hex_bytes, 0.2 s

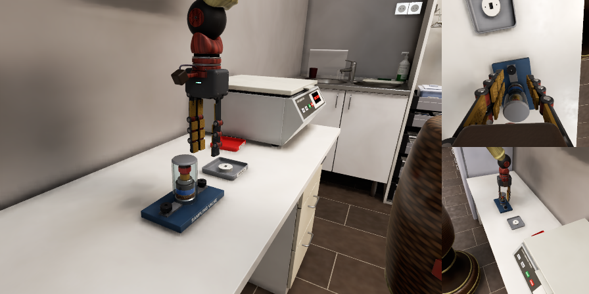R -30 225 632, 0 100 -1, 79 -1 -61, 43. Base. Camera 1112, 1 34 94, 100 -2 0

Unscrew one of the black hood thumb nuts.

82B7A490B7FB7F6D63BE1800800800
